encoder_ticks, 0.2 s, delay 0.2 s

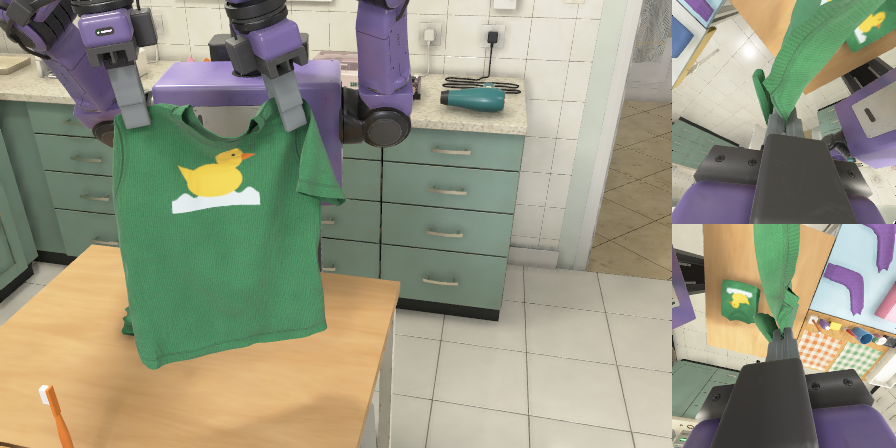R joints 145 11 61 57 18 -135 -11, 491 -72 1259, -2 10 -99, 97 23 0, 3. L joints 161 -1 34 66 37 -140 22, 449 107 1239, -12 21 -97, -88 -48 0, 7. Torso joints 691. Base. Camera 1192 173 1504, -87 -1 -49, -1 100 -2
3696,2178,2744,2693,2253,510,1923,3,3877,2039,2430,2802,2464,454,2296,7,691,0,0,2048

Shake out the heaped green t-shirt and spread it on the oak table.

3696,2182,2744,2696,2251,511,1920,0,3875,2035,2430,2797,2468,451,2299,0,691,0,0,2099
